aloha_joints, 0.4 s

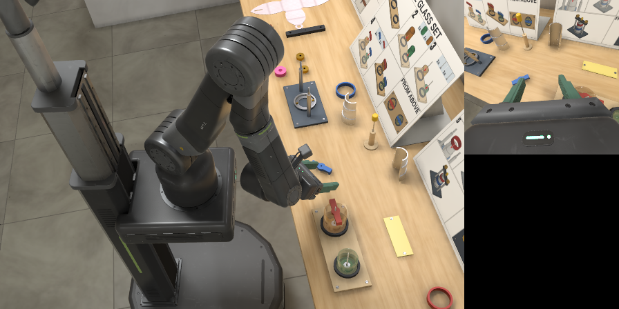R joints 31 39 125 100 47 21, 401 -6 104, 64 45 -62, 58 -82 0, 69. Torso joints 473. Camera 332 -775 1226, -11 60 -79, 99 4 -11
[0.544, 0.675, 2.175, 1.744, 0.818, 0.364, 0.63, 0.473]

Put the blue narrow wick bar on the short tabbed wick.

[0.387, 0.768, 2.131, 1.636, 0.873, 0.309, 0.75, 0.473]
